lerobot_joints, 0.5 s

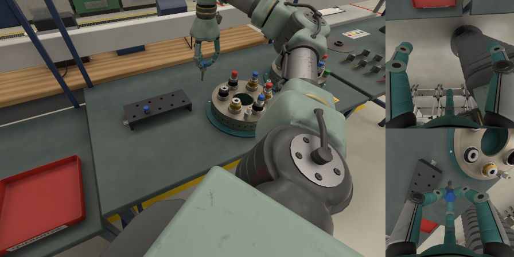R joints 104 79 -87 85 -140 135 -19, 409 -576 240, 1 0 -100, -91 42 -1, 16, tips 0 -15 146, 15 8 146, -13 9 146. L joints 117 34 -78 117 -103 128 -47, 355 126 364, 0 0 -100, 0 -100 0, 142, tips 0 82 147, 71 -41 147, -71 -41 147. Torso joints 415. Base. Head -53 49. Camera 72 -65 581, 39 -53 -75, -80 -60 0
{"right_j1.pos": 103.8, "right_j2.pos": 79.2, "right_j3.pos": -86.9, "right_j4.pos": 84.9, "right_j5.pos": -139.6, "right_j6.pos": 134.9, "right_j7.pos": -19.5, "right_grip.pos": 11, "right_thumb_x.pos": 0.0, "right_thumb_y.pos": -14.9, "right_thumb_z.pos": 145.5, "right_index_x.pos": 14.6, "right_index_y.pos": 8.3, "right_index_z.pos": 145.8, "right_middle_x.pos": -13.3, "right_middle_y.pos": 8.5, "right_middle_z.pos": 145.9, "left_j1.pos": 117.5, "left_j2.pos": 33.9, "left_j3.pos": -78.2, "left_j4.pos": 116.7, "left_j5.pos": -102.6, "left_j6.pos": 128.4, "left_j7.pos": -46.9, "left_grip.pos": 100, "left_thumb_x.pos": 0.0, "left_thumb_y.pos": 82.0, "left_thumb_z.pos": 146.6, "left_index_x.pos": 71.1, "left_index_y.pos": -41.0, "left_index_z.pos": 146.5, "left_middle_x.pos": -71.1, "left_middle_y.pos": -41.0, "left_middle_z.pos": 146.5, "t1.pos": 415.4, "forward.pos": 0.0, "left.pos": 0.0, "turn_left.pos": 0.0, "pan.pos": -53.0, "tilt.pos": 48.6}

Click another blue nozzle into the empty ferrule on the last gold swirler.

{"right_j1.pos": 107.0, "right_j2.pos": 98.0, "right_j3.pos": -86.1, "right_j4.pos": 101.1, "right_j5.pos": -144.9, "right_j6.pos": 143.2, "right_j7.pos": -28.1, "right_grip.pos": 20, "right_thumb_x.pos": 0.0, "right_thumb_y.pos": 15.4, "right_thumb_z.pos": 124.8, "right_index_x.pos": -21.4, "right_index_y.pos": -12.9, "right_index_z.pos": 112.9, "right_middle_x.pos": 22.5, "right_middle_y.pos": -12.9, "right_middle_z.pos": 113.0, "left_j1.pos": 117.5, "left_j2.pos": 33.9, "left_j3.pos": -78.3, "left_j4.pos": 116.6, "left_j5.pos": -102.7, "left_j6.pos": 128.3, "left_j7.pos": -47.1, "left_grip.pos": 100, "left_thumb_x.pos": 0.0, "left_thumb_y.pos": 82.0, "left_thumb_z.pos": 146.6, "left_index_x.pos": 71.1, "left_index_y.pos": -41.0, "left_index_z.pos": 146.5, "left_middle_x.pos": -71.1, "left_middle_y.pos": -41.0, "left_middle_z.pos": 146.5, "t1.pos": 415.4, "forward.pos": 0.0, "left.pos": 0.0, "turn_left.pos": 0.0, "pan.pos": -53.0, "tilt.pos": 48.7}
